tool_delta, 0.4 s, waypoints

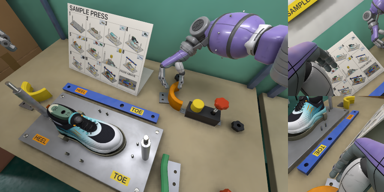R 103 409 346, 2 83 -56, -98 12 14, 34, tips 17 8 124, 21 57 126, 4 57 125, -12 60 122. L -309 178 210, 20 94 28, -54 35 -77, 79, tips 15 0 124, 21 -93 125, 4 -94 126, -13 -94 122. Base. Head 0 54. Camera 493, 0 81 58, 100 0 0

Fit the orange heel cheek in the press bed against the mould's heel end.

R478504533500500500501t500500500m500500500r500500500 L499501500499500500499t500501500i500500500m500500500r500500500 B500500500
